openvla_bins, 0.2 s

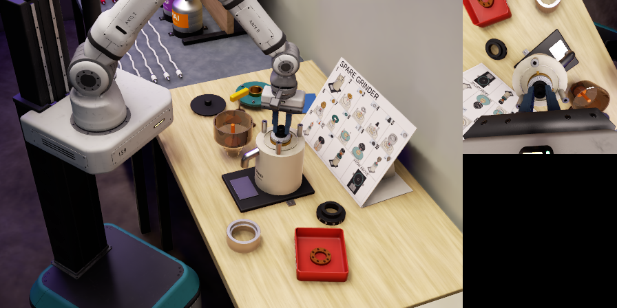R 138 -71 1848, 0 76 65, -97 -15 18, 21. Base. Camera 1343, 0 -76 -64

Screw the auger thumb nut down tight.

128 129 129 129 192 182 0 128 128 128
